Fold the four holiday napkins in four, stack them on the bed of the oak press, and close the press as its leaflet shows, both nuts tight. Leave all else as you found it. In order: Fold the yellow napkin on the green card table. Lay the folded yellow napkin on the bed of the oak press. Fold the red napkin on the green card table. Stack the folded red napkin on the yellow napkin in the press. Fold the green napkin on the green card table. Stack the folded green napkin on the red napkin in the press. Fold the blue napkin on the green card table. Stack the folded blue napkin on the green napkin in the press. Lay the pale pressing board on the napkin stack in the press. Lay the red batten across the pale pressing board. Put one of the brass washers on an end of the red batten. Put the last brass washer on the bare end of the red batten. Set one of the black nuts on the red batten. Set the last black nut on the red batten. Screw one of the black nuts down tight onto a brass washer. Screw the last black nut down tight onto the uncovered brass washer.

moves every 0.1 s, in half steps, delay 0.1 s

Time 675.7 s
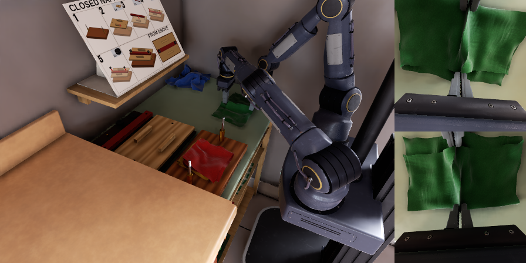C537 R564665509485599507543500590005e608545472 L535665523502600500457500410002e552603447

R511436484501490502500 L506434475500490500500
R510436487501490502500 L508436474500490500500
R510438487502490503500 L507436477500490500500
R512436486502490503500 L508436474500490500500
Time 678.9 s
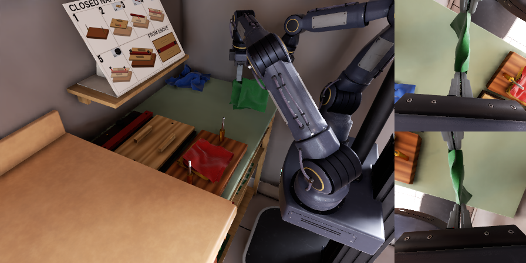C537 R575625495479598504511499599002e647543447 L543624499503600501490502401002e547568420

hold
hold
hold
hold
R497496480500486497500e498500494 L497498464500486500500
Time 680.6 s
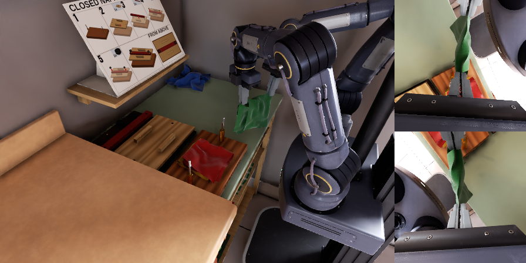C537 R569624466488599490447503585002e647542451 L542624450509600503553498415002e554548373

R492502431494466495500 L514500401494468495500
R491502429494466495500 L514500398494466495500
R491502429495468496500 L513502402494468495500
R491506429494472495500 L509508407495472494500
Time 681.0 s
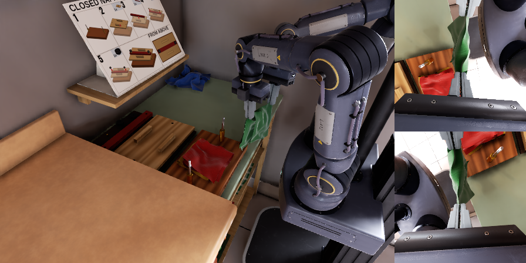C537 R566624451496599484428508569002e643541453 L545624428512599502572493431002e566545357

R487512431494478495500 L505512415494478492500
R485516431492482493500 L503514419492482493500
R486516430492484493500e460510458 L503514419492484493500
R488514429492482493500e461512457 L505514418492482493500
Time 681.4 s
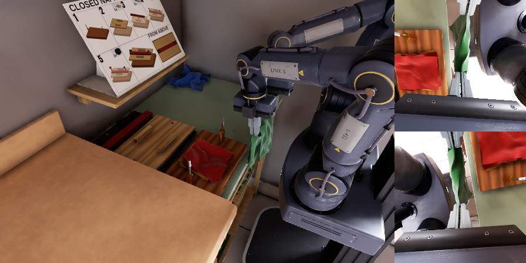C537 R563627436503598480418514555002e635542448 L546627410517599501582487445002e578545347

R487516431494482495500e461514459 L502516420492482493500
R486524443 L495526435
R485534454 L489536450
R485540461 L484540459
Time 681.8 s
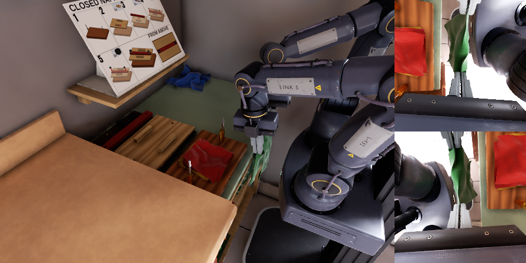C537 R560631422510597477413519545002e627545439 L546631393521598499587481455002e586546344

R486538465 L485536464
R491522479500500500500 L491522479
R498506494
hold
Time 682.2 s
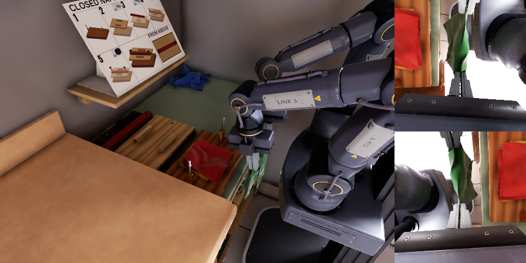C537 R557638414510597477413520545002e622548433 L543639386521598499587481455002e586546345

L501498502
hold
hold
R502498503
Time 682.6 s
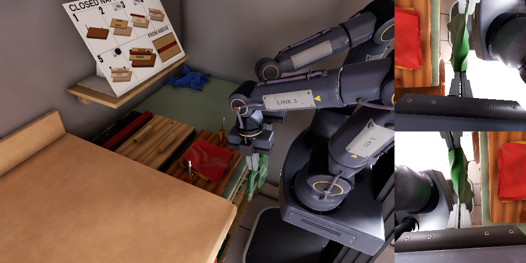C537 R557638414510597477413520545002e622548433 L543639386521598499587481455002e586546345

R504498505 L502498503
hold
R504500502
R504500502
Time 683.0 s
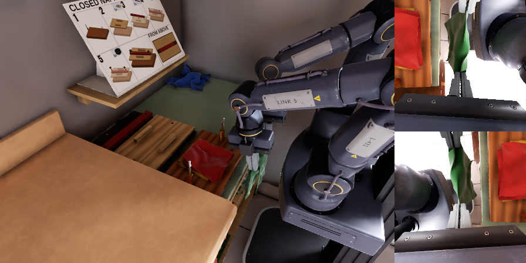C537 R557638415510597477413520545002e622547433 L543638386521598499587481455002e586546345

hold
hold
hold
hold
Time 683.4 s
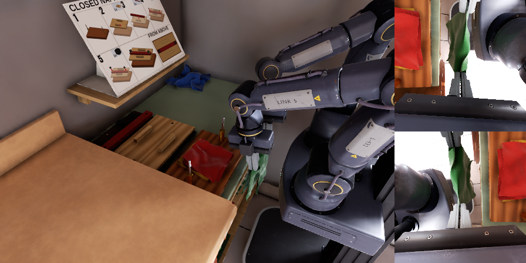C537 R557638415510597477413520545002e622547433 L543638386521598499587481455002e586546345

hold
R483502511499500498500 L483502511499498498500
R463504521498500497500e455512491 L463504521498498497500
R454506525496500495500 L454506525496500495500
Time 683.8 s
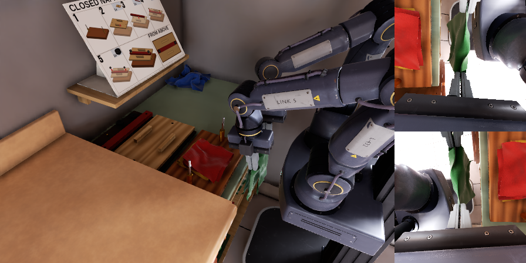C537 R556638415510597477413520545002e621548433 L542639387521598499587481455002e584546345

R457506523498500497500 L457506523
R462504522 L462504522499500498500
R462504522499500498500 L462504522
R460504523 L460504523499500498500
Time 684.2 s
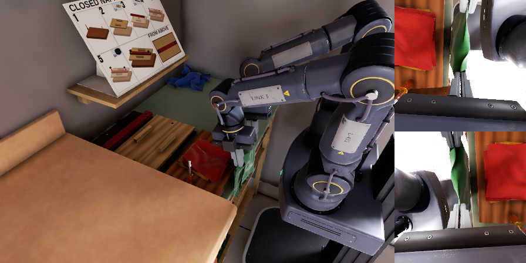C537 R547640420512596475414523545002e610550433 L532640392524597497587477455002e571546350

R462504522499500498500e457518500 L462502522499500498500
R463498521498500497500 L465498520500500497500
R466492519 L466492519499500496500
R467488520498500497500 L467488520
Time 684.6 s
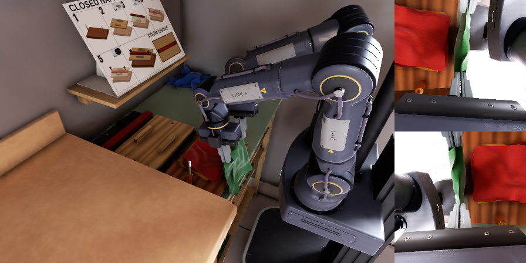C537 R538641425515595474414525545002e601554434 L523641396526597496586475455002e562547355

R469490519498498497500 L469488519498500497500
R468490517499498496500 L469490519498500497500
R468490517499500496500 L468492517498500497500
R472496516498500497500 L472496516498500497500
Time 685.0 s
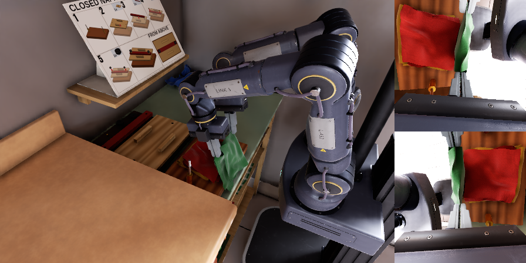C537 R531639429518595473415528544002e594556436 L516639400529596495585472456002e555549359

R477502516498500497500e468518504 L478502514498500497500
R480506513498500497500 L480506513498500497500
R480506513498500497500 L479506512498498497500
R480506513498500497500 L477504513498498497500
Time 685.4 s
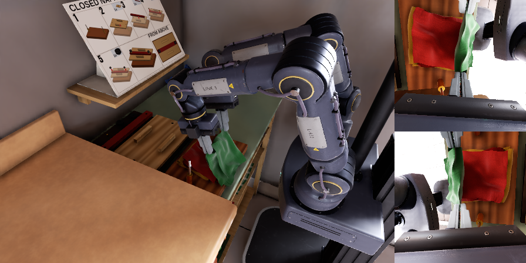C537 R525639432520594472416531544002e587560438 L510639403531595493584469456002e548552363

R480506513498500497500 L480504513498500497500
R480506513498500497500 L480506513499500496500
R480506513 L481506512
R489502509499500498500 L489504509499500498500
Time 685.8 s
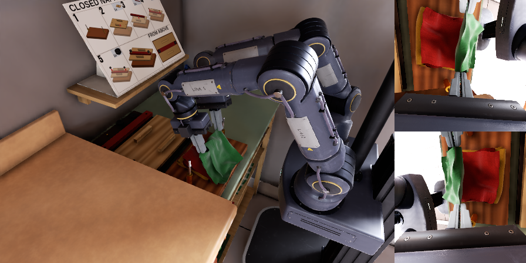C537 R520640434523593470416534543002e581563440 L505640406534594492584466457002e543555367

hold
R503498500
hold
hold
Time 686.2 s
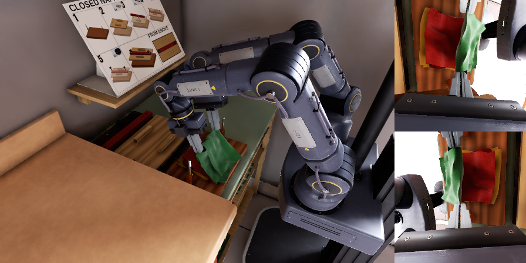C537 R518641435523592470417535543002e579565441 L503641407535593492583465457002e541556368

hold
R492508506499500496500 L491506505498500497500
R481516512498500494500 L480514510498500494500
R475522514497500492500 L475522514497500492500
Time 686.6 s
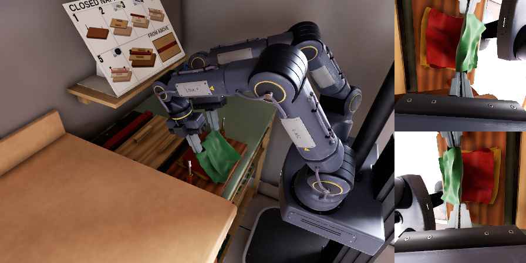C537 R517642436525592469417537543002e578566442 L502642407536593491583464457002e540557369

R478520514495500494500 L480522513495500494500
R480520513495500494500 L480520513495500494500
R480520513495500494500 L480518513497500492500
R483520511498500494500 L483520511498500494500
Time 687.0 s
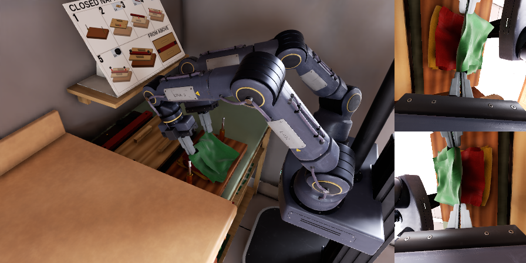C537 R511647438530589467419542542002e570573446 L496647410541590489581458458002e532562374

R489520509498500494500e475534507 L488520507496500495500
R492518506496500495500 L491518507498500497500
R491520507496500495500 L491520507498500497500
R491520507498500497500 L491520507496500495500
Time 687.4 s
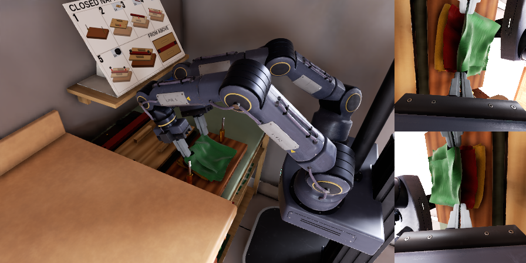C537 R508651440533587465421547541002e564580448 L493651412544589487579455459002e527568377

R491520507499500496500 L489520506498500494500
R491518507498500494500 L489518506498500494500
R491516507 L491516507
R495510506 L496510505499500498500
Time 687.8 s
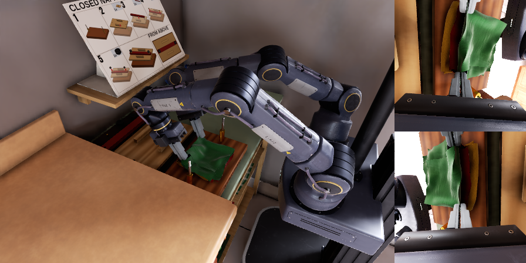C537 R505656442537586464423550540002e560586451 L490656413548586486577450460002e523573381

R501504502
hold
R503498500
R501498502499500498500 L501498502
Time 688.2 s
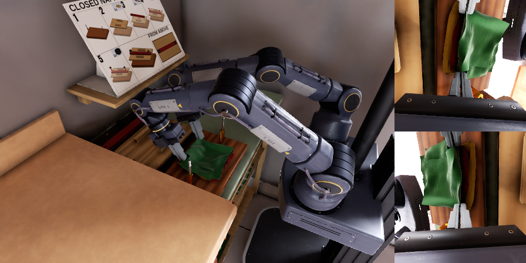C537 R505657442537586464423550540002e559588452 L490657413548586486577450460002e522575382

hold
R498500504500500503500 L495500504500500503500
R492500506502500506500 L492502506502500506500
R494500505504500505500 L494500505
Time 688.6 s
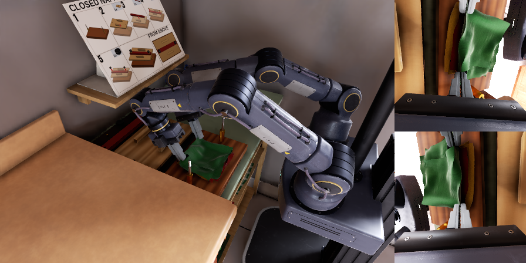C537 R504657442536586463423550540002e559588452 L489657414547587486577451460002e522575382

hold
hold
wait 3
L506498501
hold
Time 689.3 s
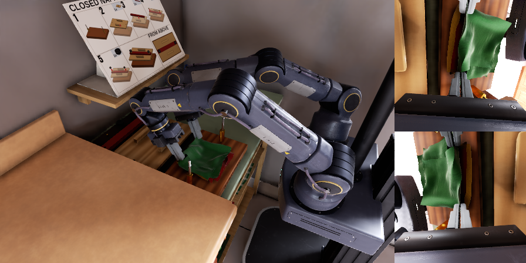C537 R503657443535587465422548541002e559589452 L488657414546588486578452459002e522575382

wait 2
R501498502498500501511 L501498502500500500511
R501498502498500501515 L501498502500500500516
R501498502 L501498502
R501498502500500500520 L498498501500500500519
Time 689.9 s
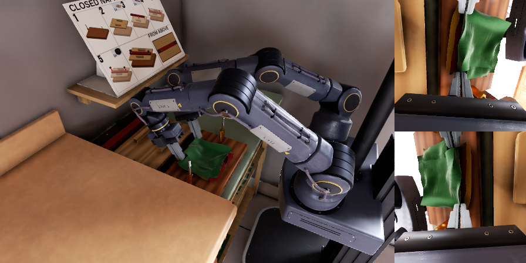C537 R503657443535587464422548541002e559588452 L488657414546588486578452459003e522575382

R500498503
L501498502
R500498503 L501498502
R500498503 L498498504
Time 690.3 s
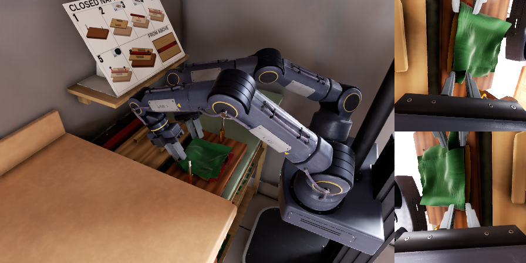C537 R502657443535587464422548541022e558589453 L488657414546588487578452459022e521575382

R494498505 L494498505
R491498507 L491498507
R489500509 L488498507
R488500507 L488498507
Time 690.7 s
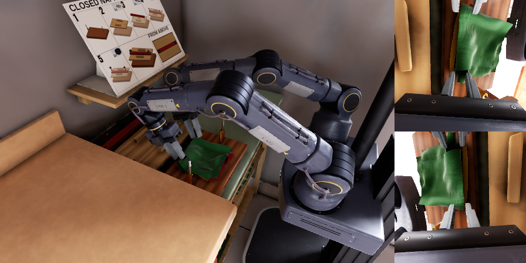C537 R501657444535587464422548541022e557591454 L486657415546588487578452459022e520577383

R488498507 L488498507
R491494507501500502500 L489494509500500503500
R494474505503500508500 L493474508503500508500
R498452504505500514500 L498452504505500514500
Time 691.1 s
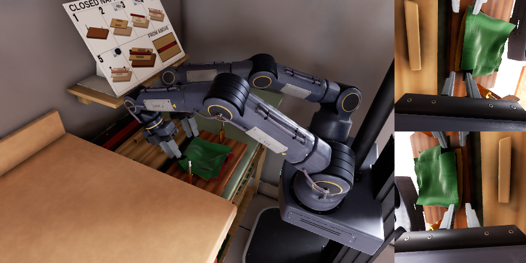C537 R498657445535587465422548541022e555595457 L483657417546588486578453459022e519579385

R501438502508500517500 L500438500508500517500
R501440502508500517500 L500438500508500517500
R498442501508500517500e525460480 L500440503508500517500
R500444503508500517500 L500444503508500517500
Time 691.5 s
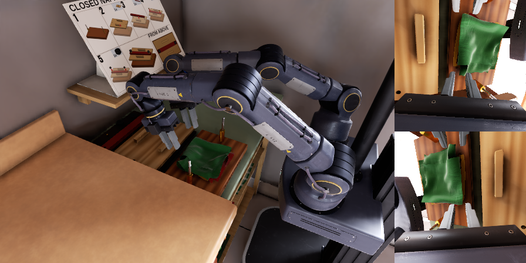C537 R497646446525592469418537543022e560585454 L482646417537593491583463457022e525571381

R501464502 L501464502
hold
L501498502500500500500
L503500500
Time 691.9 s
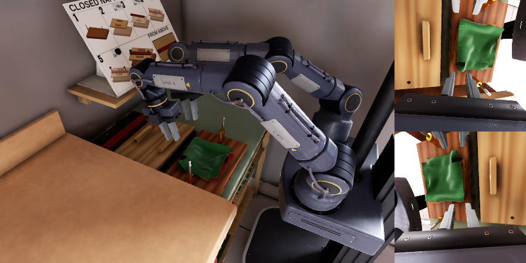C537 R496638446518594472415530544022e563580452 L482638417530595494585471456022e529566379

hold
hold
hold
R526510488506500508521 L527510489505500509521
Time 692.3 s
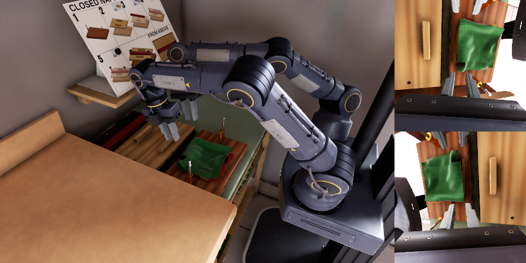C537 R496638446519594472415530544022e563580452 L482638417530595494585471456022e529566378

R549520472511500517540 L553520480509500518540
R566522461513500523540 L568524470510500523540
R569528465516500523540e587438430 L571528471511500524540
R567530466514500522540e585454434 L570530473513500523540
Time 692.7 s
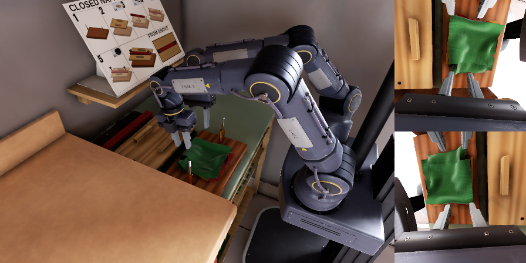C537 R506643440507598479412516546046e575568442 L492643413517598500588485455036e538558370

R569530465514498522532e588460440 L571530471513500523540
R548530478511500517500 L550532479508500517527
R524534492 L524534492
R504540502 L504538502
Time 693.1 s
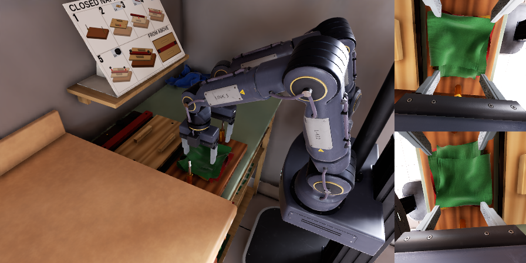C537 R518650434493599488411500546085e592560430 L504650408503600508589501454085e552550360

R501540502 L501538502
R503530500 L503530500
R504520499 L504520499
R503514500 L503514500
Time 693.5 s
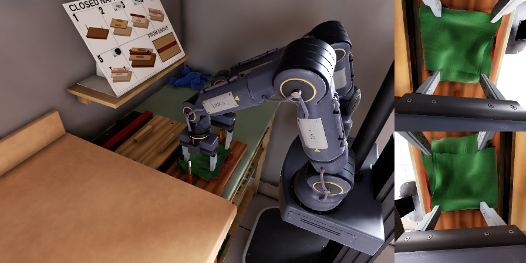C537 R517657434494599488411500546085e590562429 L504657408504600507589500454085e549552361

R501514502 L503512500
R501514502 L501512502
R503512500 L501514502
R503508500 L503510500
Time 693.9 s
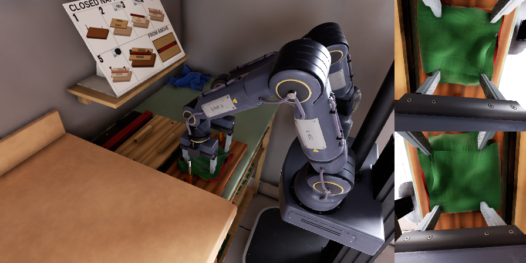C537 R517660434494599488411500546085e588563429 L504660408504600507589500454085e547553362

hold
hold
hold
R503488500e505502494 L501484502
R503470500e511496494 L501466502
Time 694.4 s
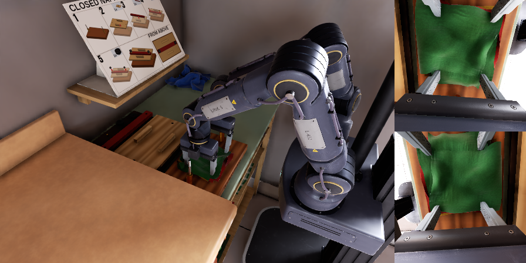C537 R517661434494599487411500546085e588563429 L504661408504600507589500454085e546553363

R503456500 L503454500
R501452502 L504454502
R501452502 L504454502
R503454500 L503454500
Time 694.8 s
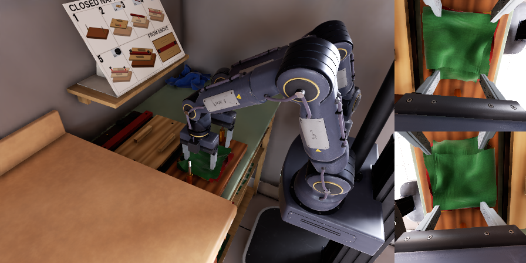C537 R517654434493599487411500546085e591561429 L504653408503600507589500454085e551551361

R503466500 L503466500
R503486500 L501484502
R501498502
L503500500
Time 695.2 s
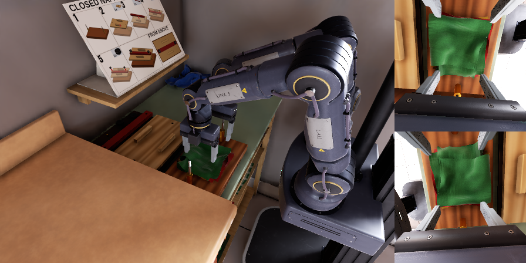C537 R517647434494599488411500546085e593559430 L504647408503600507589500454085e554550359

R503498500500500500488 L503500500500500500487
R503478510503502500500 L503484500
R503452520504506502476e514490502 L502462503500498503474
R504434528504508502500e519486505 L501448504498498504500
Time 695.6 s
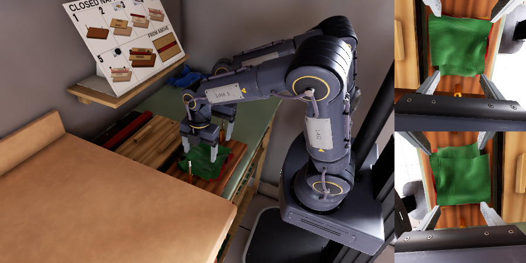C537 R517646435494599488412500547085e594559431 L504646408504600507589500454085e554550359

R503432530504508502471e517486509 L501446504498498504460
R502434532504510502500e514486512 L501450504498498504500
R502434532504510502500e513488513 L501450504
R505452546504518502500e510490513 L504460512
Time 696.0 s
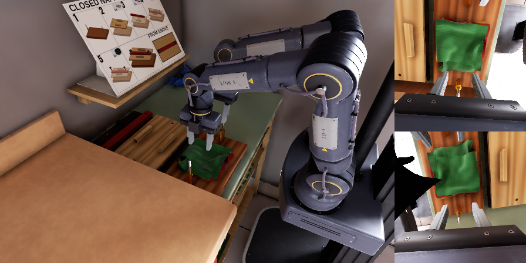C537 R517632441492599492415497552050e598556432 L504635409501600506590502456045e559548358

R508480562504528502500e503494510 L507476522500500503500
R509498577503534500500e497496510 L508486529501500504500
R507502578504536502500e495498509 L508490529
R508502575502536503500e495500509 L508490529502500503500
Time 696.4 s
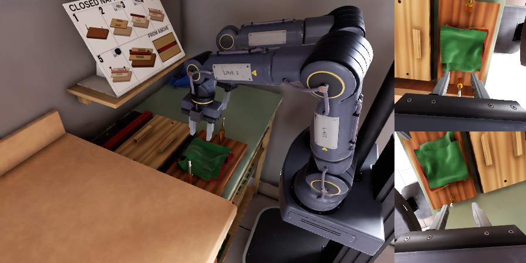C537 R518626453490599496426495567050e599554435 L504630412499600506590504456045e560547358

R508500575502534503500e492502509 L509488528
R509500577504534502500 L509488528501498504500
R509502577504536502500 L508490529
R509502577504536502500 L508490529501500502500
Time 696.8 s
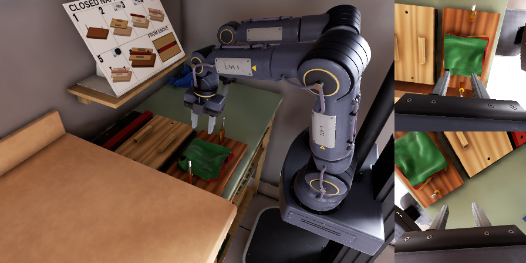C537 R519626469487599501445492583050e597554437 L505627418496600507590506456045e559547359

R509502577502536503500 L509488528502500503500
R504508578502534506500e476510511 L510492525502502503500
R500518581502536506500 L508496524500504503500
R495526582501534507500 L504498522
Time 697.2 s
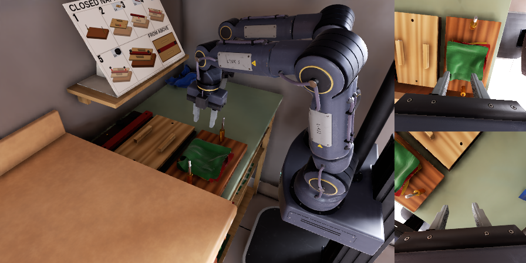C537 R520628485486599506469489595050e594555440 L507626424495599508589509456045e559547361

R492526582502534509497 L503498520501504502500
R495526585502536509500 L506498521501506502500
R496524579500536510500e460520526 L507498519
R495526582500536510500 L506500521500504500500
